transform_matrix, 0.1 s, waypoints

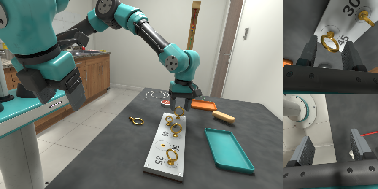R 520 -226 198, 0 39 -92, 100 0 0, 72. L 771 138 74, 1 0 -100, -94 -34 0, 51. Camera 773 -498 331, -24 91 -33, 96 28 6
right matrix: 0.006 1.000 -0.003 0.520 0.920 -0.004 0.393 -0.226 0.393 -0.005 -0.920 0.198; gripper: 0.072
left matrix: 0.344 -0.939 0.005 0.771 -0.939 -0.344 -0.003 0.138 0.004 -0.004 -1.000 0.074; gripper: 0.051

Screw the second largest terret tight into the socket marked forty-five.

right matrix: 0.003 1.000 -0.001 0.520 0.914 -0.002 0.406 -0.226 0.406 -0.002 -0.914 0.197
left matrix: 0.715 -0.700 0.006 0.770 -0.700 -0.715 0.000 0.138 0.004 -0.004 -1.000 0.074; gripper: 0.011
